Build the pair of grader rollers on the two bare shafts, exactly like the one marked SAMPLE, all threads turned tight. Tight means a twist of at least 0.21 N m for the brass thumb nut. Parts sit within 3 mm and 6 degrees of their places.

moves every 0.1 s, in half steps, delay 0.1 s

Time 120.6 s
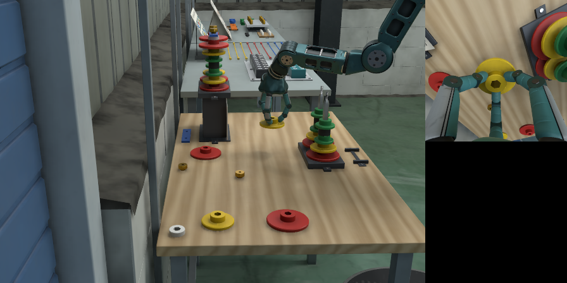C520 R551627656500600500559500419033t500474652i521512652m478512652e624575621

R554394474499488498500
R567404468499488498500
R582418461499488498500
R590434456499488498500
R600452453499488498500
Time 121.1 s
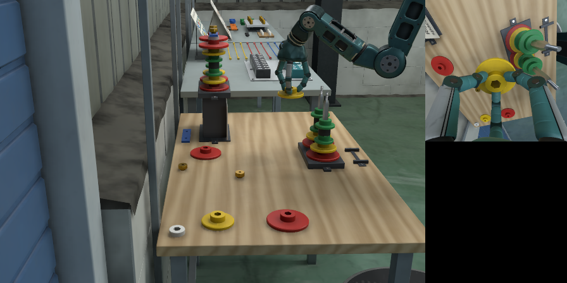C520 R568602648500600500567500426033t500474652i521512652m478512652e635579617

R602468452499488498500
R585484459499490498500
R562494471499492498500
R533498485
R510500494
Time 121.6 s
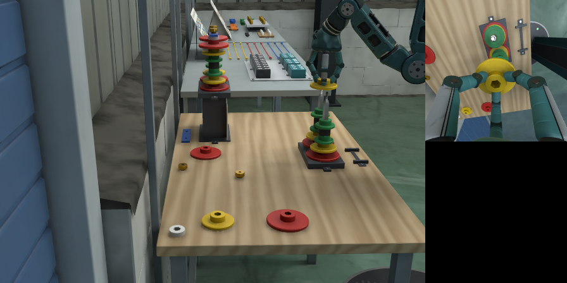C520 R590595638500600500574500433033t500474652i521512652m478512652e651581612

hold
R498500501499500498500
hold
R501502502
R503512501
